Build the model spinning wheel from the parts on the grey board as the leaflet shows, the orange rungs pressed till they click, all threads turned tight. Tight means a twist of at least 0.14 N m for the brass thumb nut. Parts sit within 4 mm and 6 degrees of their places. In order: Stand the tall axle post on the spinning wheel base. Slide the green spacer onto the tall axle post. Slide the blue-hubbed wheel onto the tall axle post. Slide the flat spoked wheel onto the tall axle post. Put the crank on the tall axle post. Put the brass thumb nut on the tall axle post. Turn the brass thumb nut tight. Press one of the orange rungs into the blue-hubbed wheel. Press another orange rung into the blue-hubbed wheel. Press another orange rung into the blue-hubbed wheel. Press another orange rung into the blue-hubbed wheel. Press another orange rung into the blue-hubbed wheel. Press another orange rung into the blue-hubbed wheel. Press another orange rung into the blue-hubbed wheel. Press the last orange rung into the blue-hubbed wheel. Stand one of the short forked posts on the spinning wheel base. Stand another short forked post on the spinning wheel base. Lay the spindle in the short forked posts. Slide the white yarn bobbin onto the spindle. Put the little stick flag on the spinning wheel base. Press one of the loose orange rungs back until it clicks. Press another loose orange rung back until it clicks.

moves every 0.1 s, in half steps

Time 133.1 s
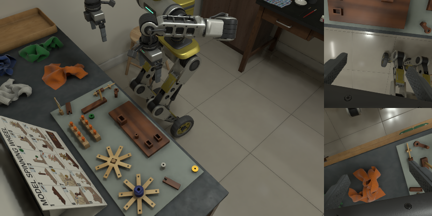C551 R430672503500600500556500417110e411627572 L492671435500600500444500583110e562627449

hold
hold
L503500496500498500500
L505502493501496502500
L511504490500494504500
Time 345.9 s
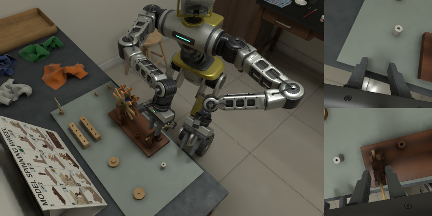C551 R497704388480596481436501577028e470657459 L530718372463578450427510568038e622664401

R445426516487524500500 L445474471528506479500
R413434519482528500500 L423466462537510475500
R400444523481530498500 L418468461539510476500
R391452528481530498500e416478556 L426496468535508480500
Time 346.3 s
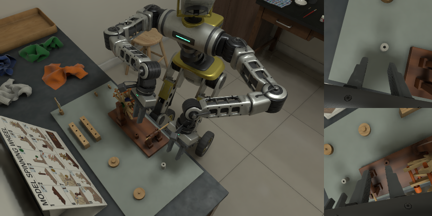C551 R481692392476594474451511586028e456651466 L516712365474592471433504574038e602659392

R387458534479530497500 L445526474526506485500
R386466541479532497500 L471528483513502491500
R387472547478534496500 L492512493
R392478556475532495500
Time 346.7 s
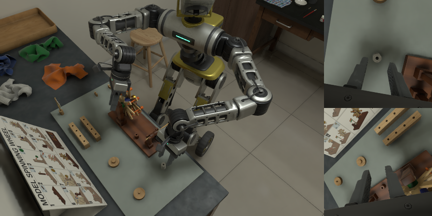C551 R453683402471589464476530592028e438650481 L509716361481597483435500576038e589660390

R395484564475532495500
R400494573474534493500e437512606
R408498580471536492500
R418504586465538488500
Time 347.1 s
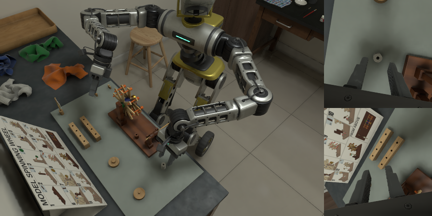C551 R435682415466583455498547588028e424653503 L509716361480597483435500576038e589660390

R431510586464538487500
R459508556478526491500
R486502521
hold
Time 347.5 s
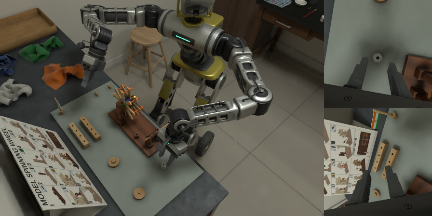C551 R425683427462576448517561577028e419658520 L509716361480597483434500576038e589660390

hold
R500502500500500500500 L496524497
L492546493500502500500
L492548493
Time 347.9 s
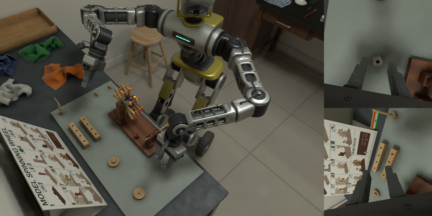C551 R425683427462576448517561577028e419658520 L508721360480597483435500576038e588662390

L495532494
L496520497
L496512497
hold
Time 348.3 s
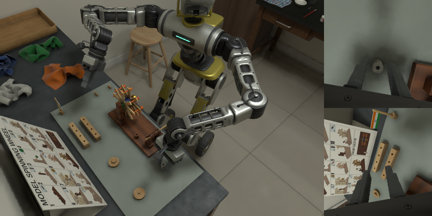C551 R425683427462577448517561577028e419658520 L507726359480597483435500576038e586664390

hold
L500500500
hold
L500500500500500500462
hold
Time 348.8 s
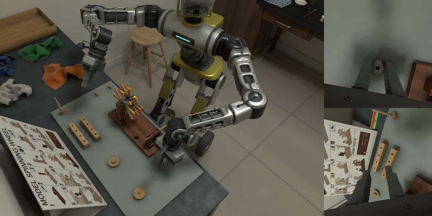C551 R425683427462577448517561577028e419658520 L507726359480597483435500576023e586664390

hold
hold
L500496500498500501500
L502476499494508505500
L504458500485518514500e544484503
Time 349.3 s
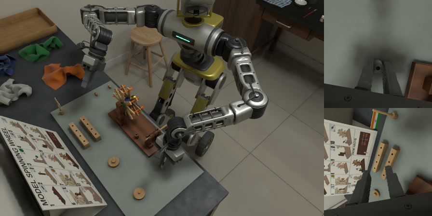C551 R425683427462577448517561577028e419658520 L507726360479596482436500577017e588664390

L515468508473532527500e585490513
L526486521460544536500
L534500537452546538500
L534504550446544536500
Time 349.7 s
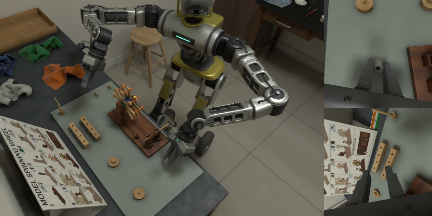C551 R425683427462577448517561577028e419658520 L512720363451580467460512591017e609665395

L528504560448538530500
L524500562453530526500e578534548
L521494559455526522500e562538547
L518492558456520520500e552528541
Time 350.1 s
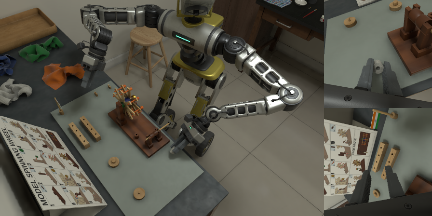C551 R425683427462577448517561577028e419658520 L517721375430557458475536590017e627672405

L515490557458516519500e538522535
L513488558460516518500e530520532
L513486563457514517500e526522529
L512482568455512518500
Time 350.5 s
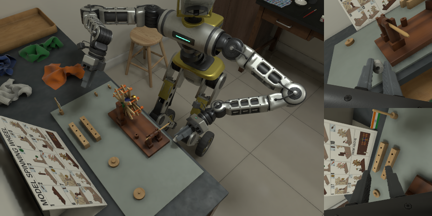C551 R425683427462577448517561577028e419658520 L521718389417530453480562576017e634676412

L505476573452510520500
L499468579444508522500
L488466566445506523500
L471472532454504519500
